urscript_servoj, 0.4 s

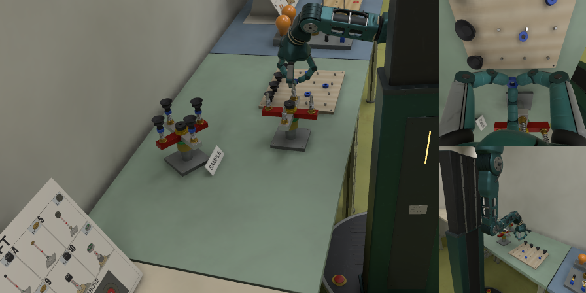R joints -84 -5 106 -25 -70 -139, 158 320 92, 0 1 -100, -70 -71 -1, 16, tips 0 -17 136, 14 8 135, -14 8 135. Torso joints 813. Base. Camera -1213 316 877, 79 15 -59, 10 -99 -12
servoj([-1.4665, -0.0862, 1.8570, -0.4432, -1.2155, -2.4335])
rq_move(228)
set_thumb([0.000, -0.017, 0.136])
set_index([0.014, 0.008, 0.135])
set_middle([-0.014, 0.008, 0.135])
set_torso([0.813])
set_base([0.000, 0.000, 0.0000])

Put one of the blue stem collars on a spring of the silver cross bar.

servoj([-1.6644, -0.0554, 2.1121, -0.4307, -1.4903, -2.5330])
rq_move(253)
set_thumb([0.000, -0.015, 0.135])
set_index([0.010, 0.006, 0.133])
set_middle([-0.010, 0.006, 0.133])
